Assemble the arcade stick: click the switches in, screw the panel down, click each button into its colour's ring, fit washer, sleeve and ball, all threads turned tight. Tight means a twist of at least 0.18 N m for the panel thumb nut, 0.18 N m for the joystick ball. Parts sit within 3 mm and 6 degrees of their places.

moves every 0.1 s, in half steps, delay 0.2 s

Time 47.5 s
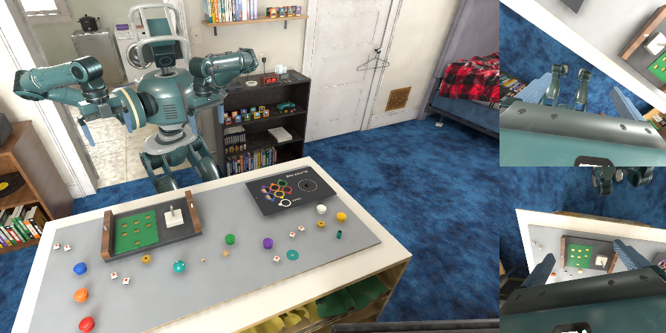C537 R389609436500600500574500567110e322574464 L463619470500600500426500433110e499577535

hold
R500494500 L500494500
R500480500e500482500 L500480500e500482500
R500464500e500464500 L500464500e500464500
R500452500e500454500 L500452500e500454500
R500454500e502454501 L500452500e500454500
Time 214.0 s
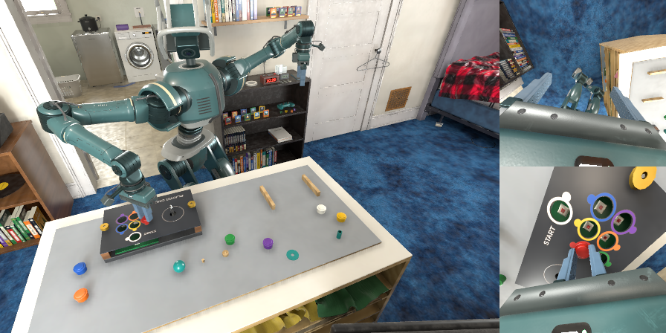C537 R414665400500600500409500541023e352590437 L561606558500600500497500400110e536583621

hold
R500500500
hold
hold
hold
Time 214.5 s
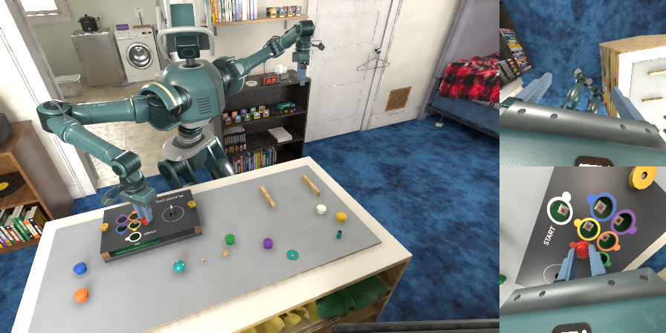C537 R414665400500600500409500541023e352590437 L561606558500600500497500400110e536583621

hold
R500500498500500500510
R500500498500500500507
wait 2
R500494502
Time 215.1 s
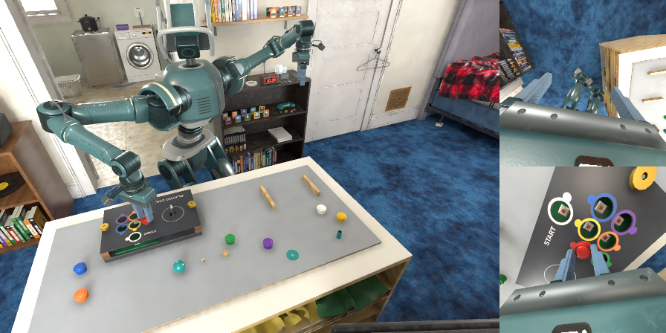C537 R414665400500600500409500541030e352590437 L561606558500600500497500400110e536583621

R500480502500498500500
R512466498500496500504
R535454494500494500500
R565448486500490500500
R588448482500488500500
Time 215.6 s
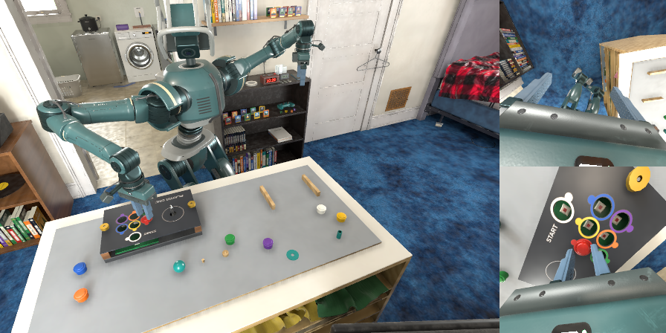C537 R415661400500600500408500539034e352590437 L561606558500600500497500400110e536583621

R605466479502486500500
R615498478502484500500
R619522477500484500500
R617534477498484500500
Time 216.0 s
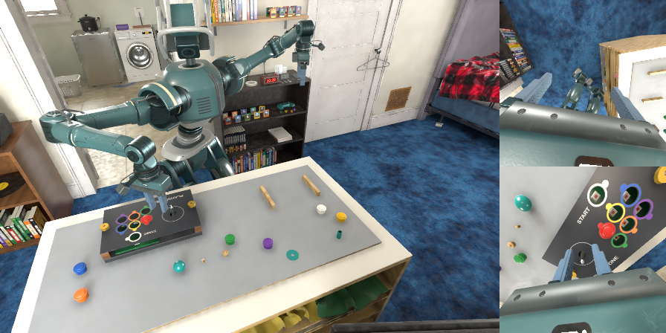C537 R429652397500600500406500533034e362594423 L561606558500600500497500400110e536583621

R617536477498484500500
R617538477500484498500
R611540478500484498500e603534464
R599540480498486500500e597528475
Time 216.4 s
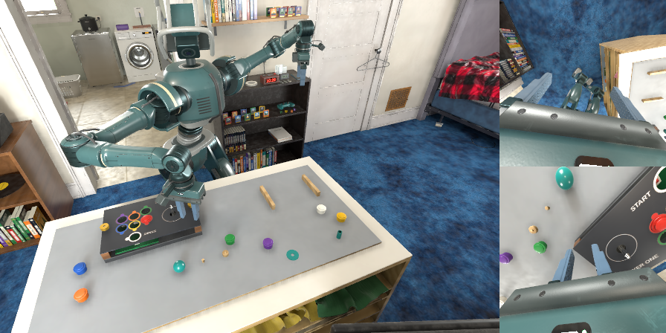C537 R454656392499600500402499522034e384604408 L561606558500600500497500400110e536583621

R582534481498488500500
R563532486498488498500
R542530491498492498500
R521526495
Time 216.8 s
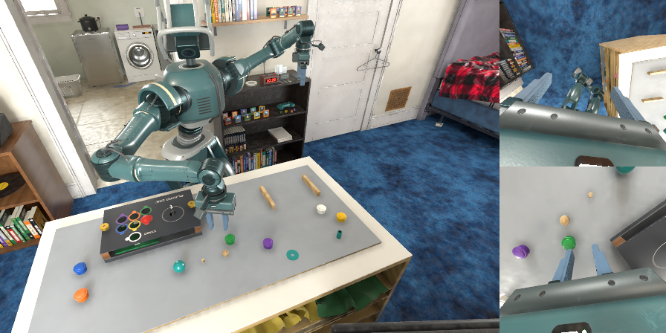C537 R478665387499600501401499510034e404611402 L561606558500600500497500400110e536583621

R507518497
R500508498
hold
hold
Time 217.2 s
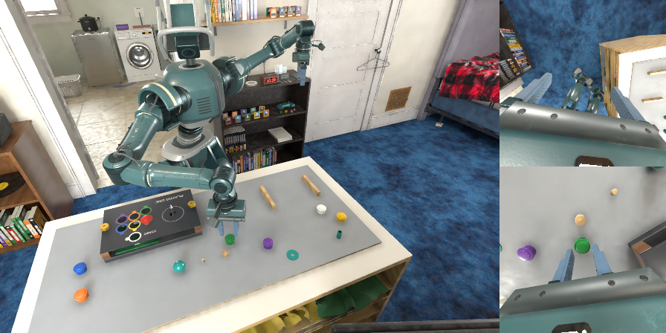C537 R484670386500600500400500507034e410614402 L561606558500600500497500400110e536583621

hold
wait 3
R500508500
R500514500
R500518500
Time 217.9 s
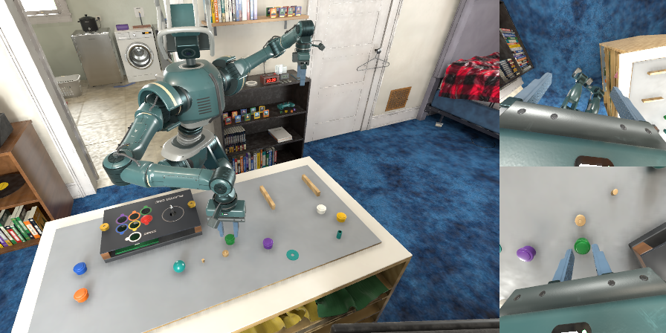C537 R484670386500600500400500507034e410614402 L561606558500600500497500400110e536583621

R500514500
R500508500
hold
hold
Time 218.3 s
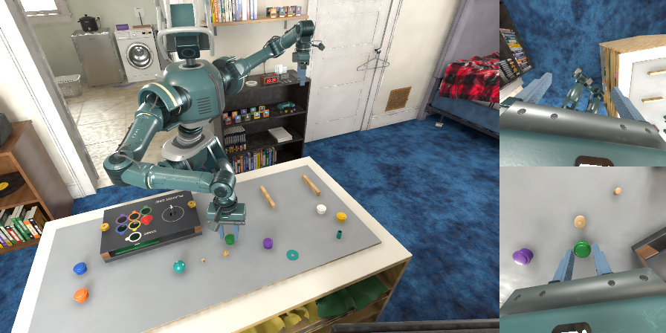C537 R484673386500600500400500507034e410615402 L561606558500600500497500400110e536583621

R500500500500498500466
hold
R500500500500500500500
hold
hold
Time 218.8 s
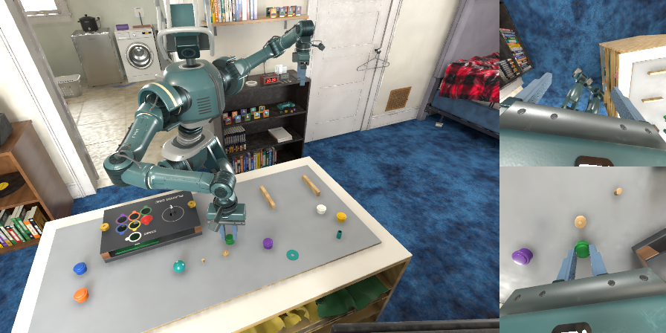C537 R484673386500600500400500506025e410615402 L561606558500600500497500400110e536583621

hold
R500486500
R496468501
R474448508
R448438518
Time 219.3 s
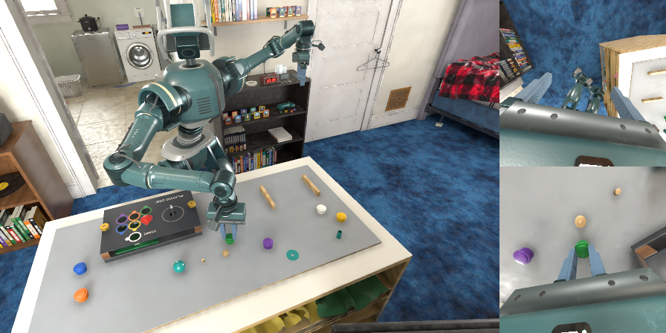C537 R484672386500600500400500506022e410615402 L561606558500600500497500400110e536583621

R419430525
R398430532
R387436536
R382444537
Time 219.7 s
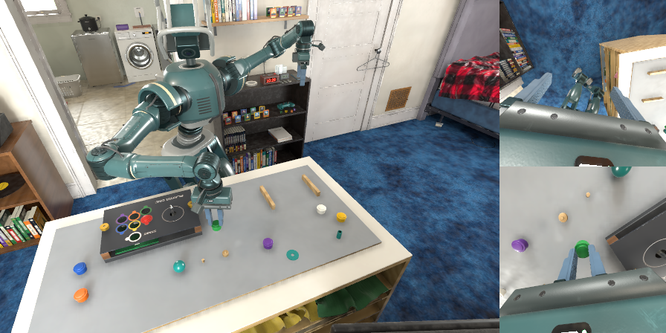C537 R474660389500600499400500506022e399610403 L561606558500600500497500400110e536583621

R378454539
R376462540
R374476542e388460591
R374494540e393466606
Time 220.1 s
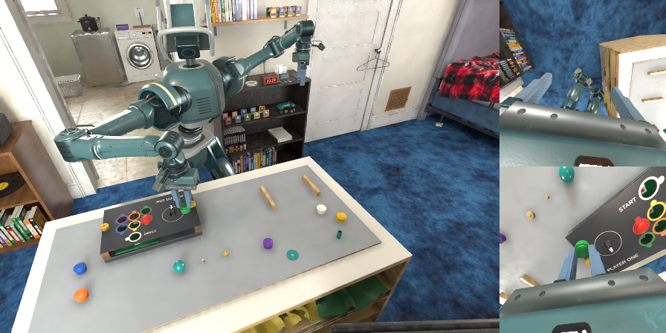C537 R446647398500600499400501506022e376601412 L561606558500600500497500400110e536583621

R385524536e409474609
R399546532
R421550526
R442544519
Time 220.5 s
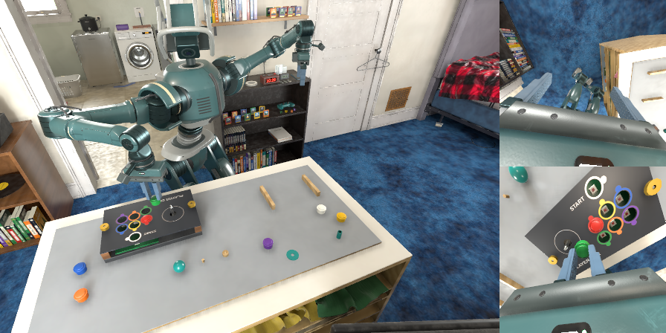C537 R424647405500600500400500506022e354593433 L561606558500600499497499400110e536583621

R466536511
R485528504
R496516499
hold
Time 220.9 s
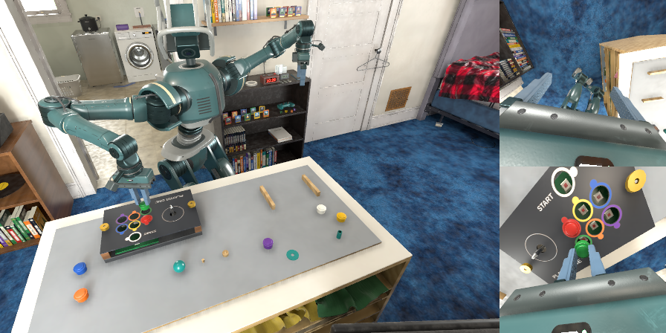C537 R411658409500600500400500506022e346590446 L561606558500600500497500400110e536583621

hold
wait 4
R500502500
R500506500
R500510500
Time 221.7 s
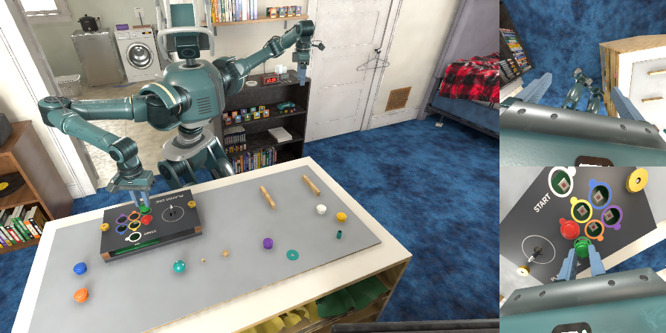C537 R411659409500600500400500506022e346589446 L561606558500600500497500400110e536583621

R500512500
R500512500
R500512500
R500512500
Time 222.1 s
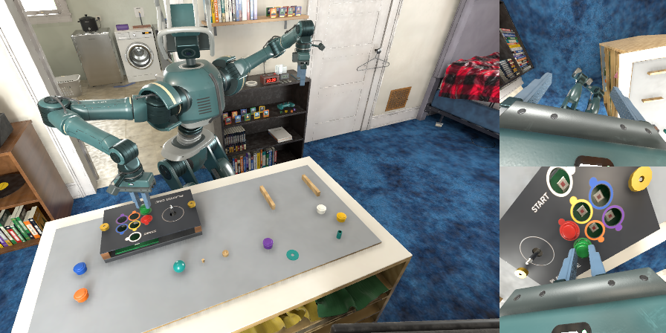C537 R411661409500600500400500506022e347589446 L561606558500600500497500400110e536583621

R500512500
R500510500
R500510500e500508498
R500512500
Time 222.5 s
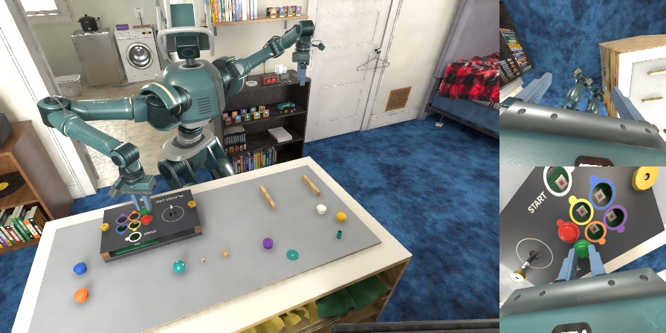C537 R411664409500600500400500506022e347589445 L561606558500600500497500400110e536583621

R500512500 L500500500
R500516500
R500520500
R500524500
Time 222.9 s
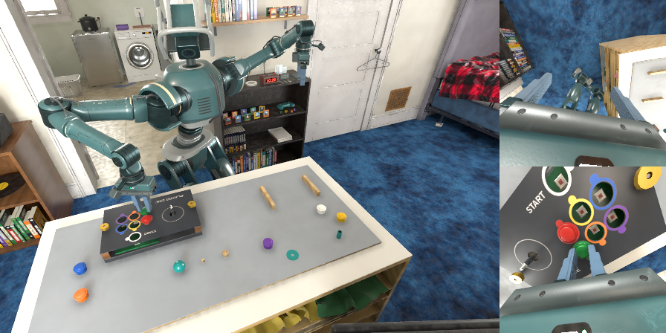C537 R411665409500600500400500506022e347590445 L561606559500600499497499400110e536583621

R500530500
R500534500
R500536500
R500502498
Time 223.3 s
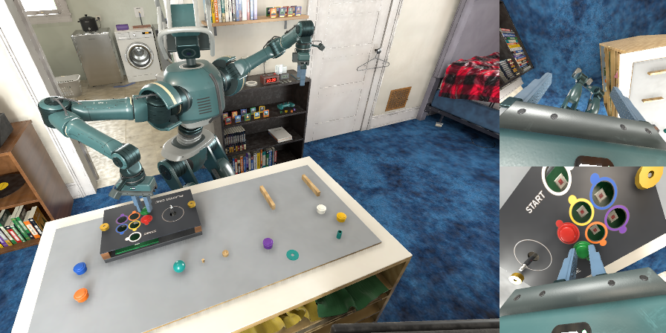C537 R411665409500600499400500506022e347590445 L561606559500600499497499400110e536583621

hold
hold
hold
hold
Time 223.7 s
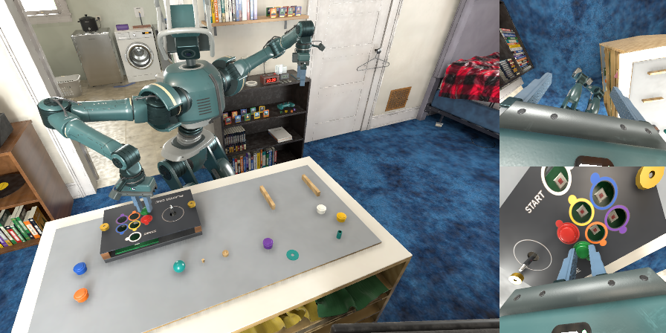C537 R411665409500600500400500506023e347590445 L561606558500600500497500400110e536583621

hold
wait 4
R500500498500500500510
R500500498500500500507
R500502500
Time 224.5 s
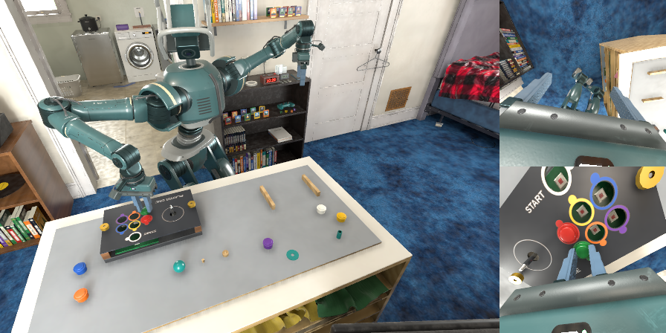C537 R411665409500600500400500506023e347590444 L561606558500600499497499400110e536583621

hold
R500496500
R500482500
R511464498500500500504
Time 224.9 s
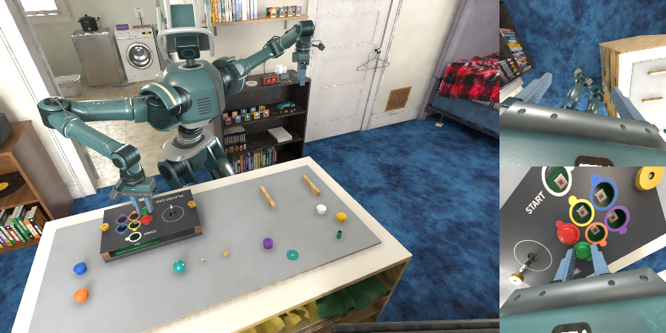C537 R411665409500600500400500506030e347590444 L561606558500600500497500400110e536583621

R536452492
R568448483
R595450475e554528407
R612462470e577538391
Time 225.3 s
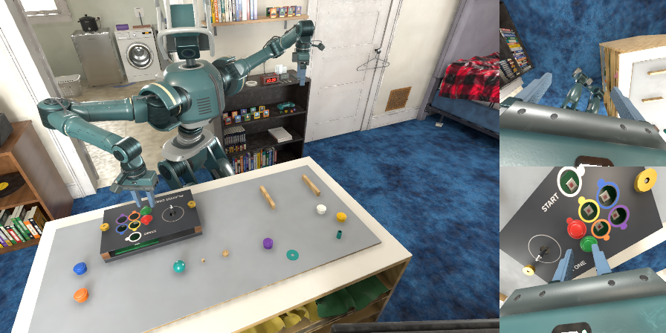C537 R416657408500600500400500506034e348590443 L561606559500600499497499400110e536583621

R621482467
R625504466
R625518466
R625524468
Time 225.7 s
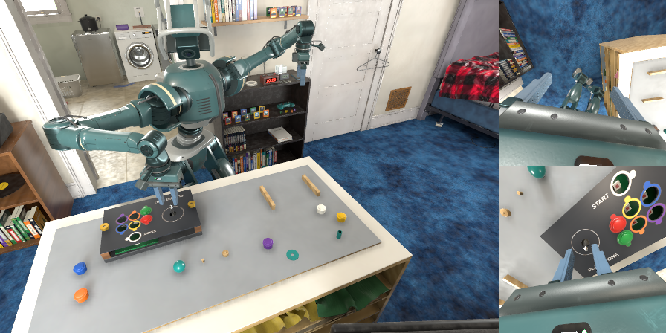C537 R439651401500600500400500506034e363597422 L561606558500600500497500400110e536583621

R625528468
R625530466e625540456
R625532466e621532469
R625532464
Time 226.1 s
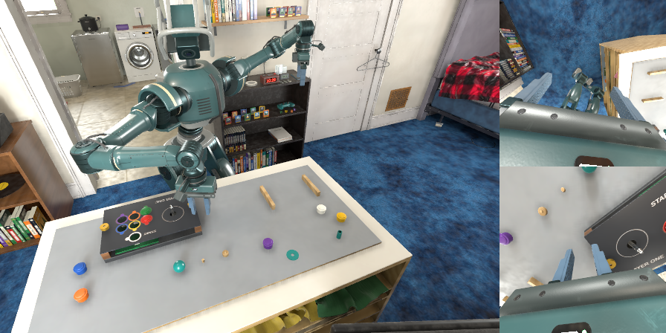C537 R466655395499600501400499506034e388606406 L561606558500600500497500400110e536583621

R625532464
R621530465
R613528468
R600526470
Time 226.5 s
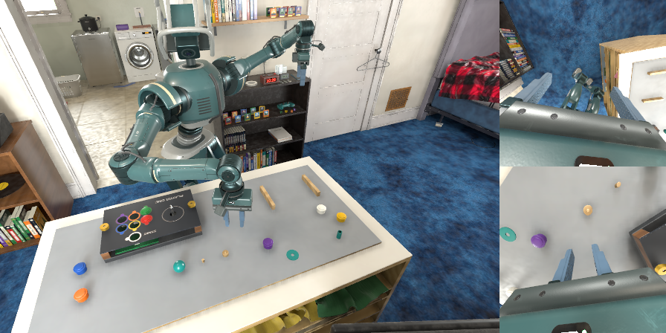C537 R492662388499600501400499506034e415613401 L561606558500600500497500400110e536583621

R581522473
R560520479
R533522487
R511522494
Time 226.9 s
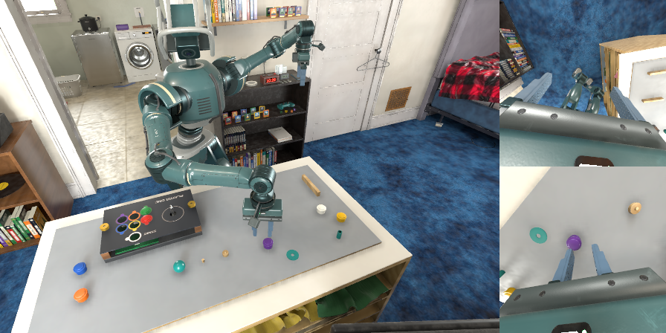C537 R511667383499600501400499506034e438615405 L561606558500600500497500400110e536583621

hold
R498504498
hold
hold
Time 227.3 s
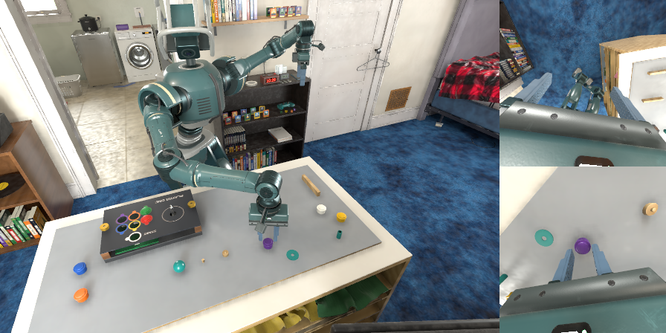C537 R514670382500600500400500506034e443617407 L561606558500600500497500400110e536583621

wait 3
R500508500
R500516500
R500518500
R502512500
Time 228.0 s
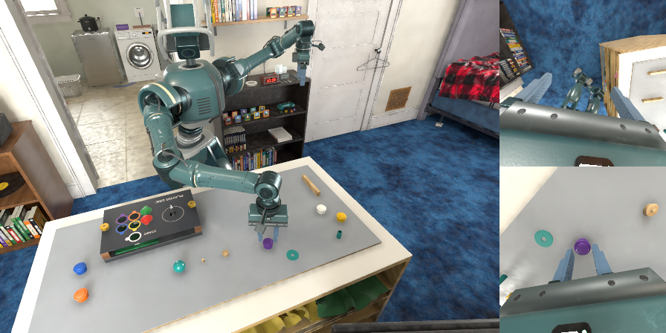C537 R514671382500600500400500506034e443617407 L561606558500600500497500400110e536583621

R502506500
hold
hold
R500500500500500500466
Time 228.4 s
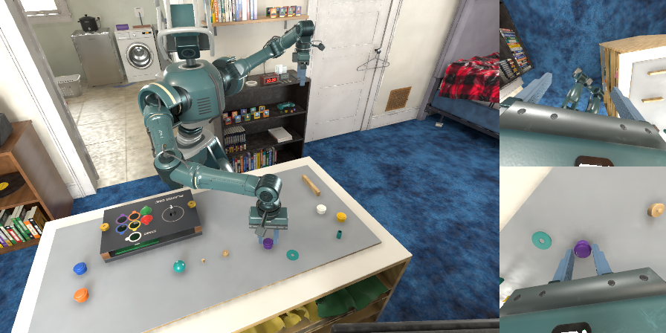C537 R514673382500600500400500506034e443618407 L561606558500600500497500400110e536583621

hold
hold
hold
hold
hold
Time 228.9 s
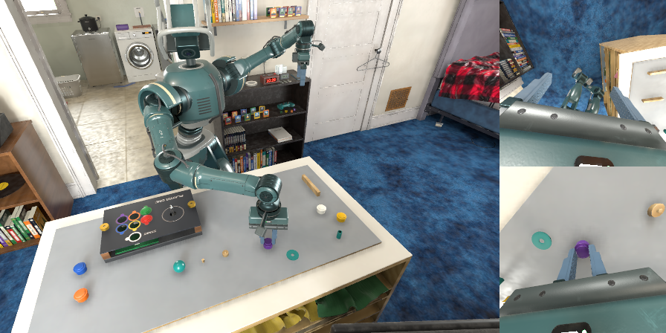C537 R514673382500600500400500506023e443618407 L561606558500600500497500400110e536583621

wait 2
R500486500
R494472501
R469460505
R436460508
R405462513
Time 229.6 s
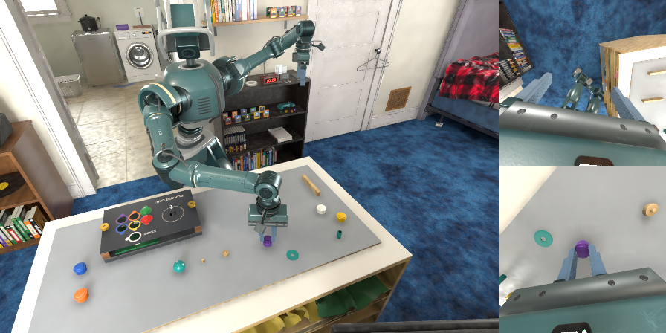C537 R513670382500600500400500506023e443617406 L561606558500600500497500400110e536583621

R386466518
R375466520
R373468522
R371468521
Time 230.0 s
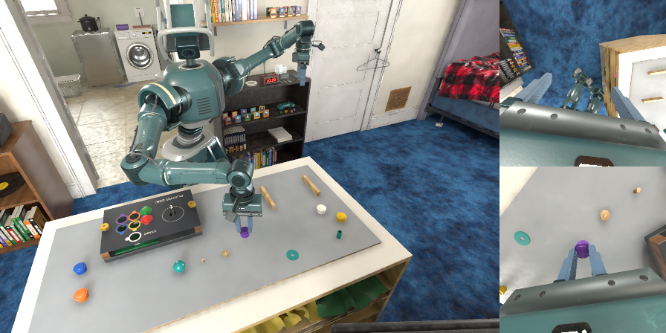C537 R493662385500600499400500506023e423614402 L561606558500600500497500400110e536583621

R371472521
R371478519
R371486519
R371490519
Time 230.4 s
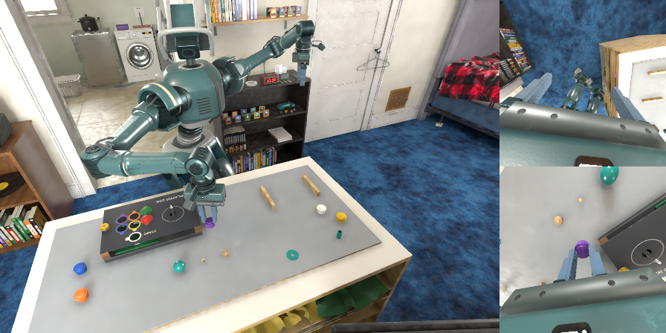C537 R470656388500600499400500506023e396609403 L561606558500600500497500400110e536583621

R369492521e383456572
R371492519
R371494519 L500500500
R371496519
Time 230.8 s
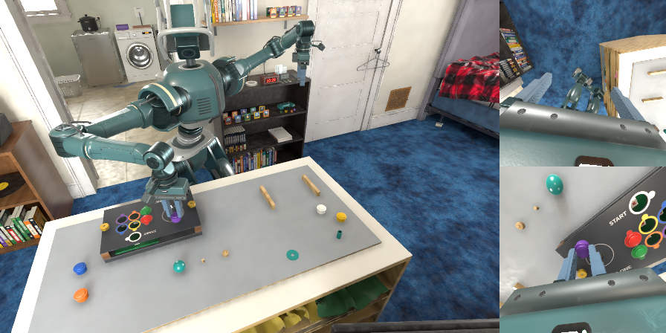C537 R439654393500600500400500506023e370599415 L561606558500600500497500400110e536583621

R373500520e424466607
R380506517e439478601
R392512515e453486592
R411516512
